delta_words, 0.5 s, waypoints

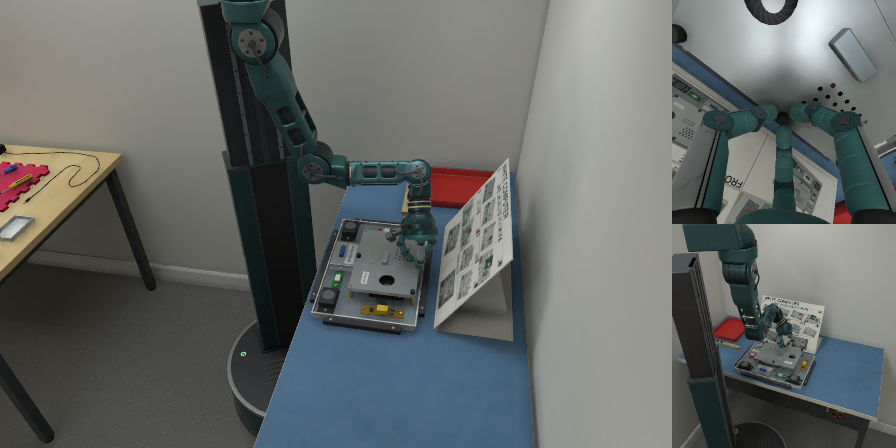R 173 973 1077, -1 100 0, -2 0 100, 17, tips 0 -17 152, 14 8 152, -14 8 152. Base. Camera 1043, -3 62 79, 100 5 0

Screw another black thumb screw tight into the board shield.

R right 1 up 1 near 1 ccw 56 close 3t500501501i498499501m502499501
